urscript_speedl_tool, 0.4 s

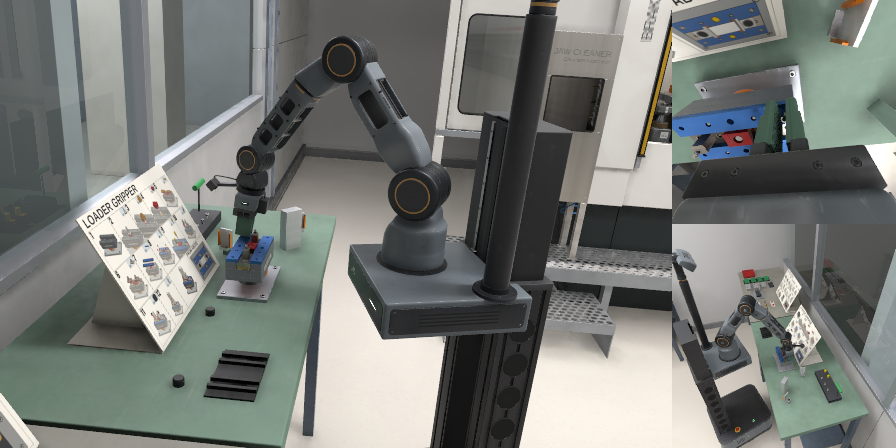R -198 541 1393, -14 99 1, 8 0 100, 8. Base. Camera 1516, 2 34 94, 100 -6 0

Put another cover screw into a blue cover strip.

speedl(in_tool([0.000, 0.000, 0.000, 0.00, 0.00, 0.00]), a=5)
rq_move(191)
set_base([0.000, 0.000, 0.000])
